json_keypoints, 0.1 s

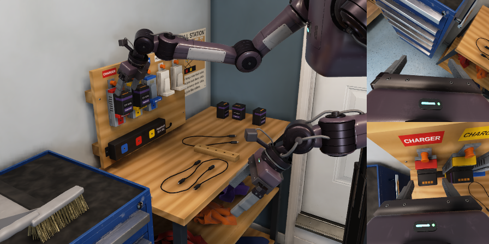R 746 -198 336, 44 -25 -87, -49 -87 0, 74. L 365 307 223, 65 -1 -76, 1 -100 1, 110. Base. Camera 406 1062 719, 10 -92 -37, -100 -9 -3
{"right": {"points": [693.3, -167.8, 440.0, 768.7, -156.8, 336.1, 722.4, -238.5, 336.3]}, "left": {"points": [287.0, 308.1, 314.5, 365.0, 242.3, 223.8, 364.3, 372.3, 222.1]}, "base": [0.0, 0.0, 0.000]}

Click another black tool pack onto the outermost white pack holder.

{"right": {"points": [693.0, -168.5, 444.4, 768.5, -157.4, 340.7, 721.8, -238.9, 340.4]}, "left": {"points": [286.8, 308.5, 314.7, 364.8, 242.7, 224.0, 364.0, 372.7, 222.3]}, "base": [-0.1, 0.0, 0.000]}
